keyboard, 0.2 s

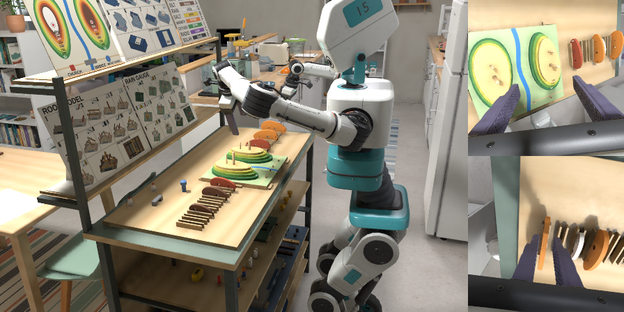R 214 608 1973, -24 97 9, -36 0 -93, 24. L 1 488 1546, 19 87 46, 32 -50 81, 93. Base. Camera 1574, -1 38 93, 100 4 0

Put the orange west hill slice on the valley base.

R> a4 f18 w2
